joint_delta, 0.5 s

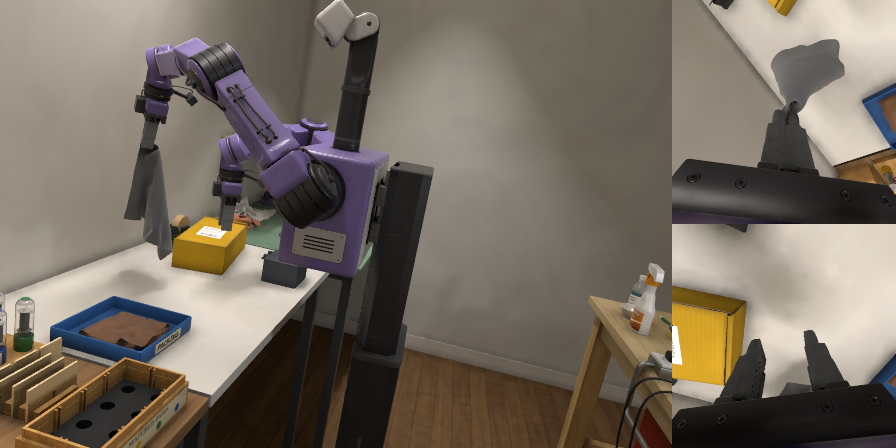R joints 116 56 65 131 -53 -94 68, 378 -170 181, 0 0 -100, -52 86 0, 44. L joints 136 -1 54 64 -12 -85 110, 567 -54 380, 21 -17 -96, -59 77 -26, 2. Torso joints 765. Base. Camera -146 1205 554, 15 -96 -22, -97 -19 17

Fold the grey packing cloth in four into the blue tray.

L484533542495478434287501 B500500500
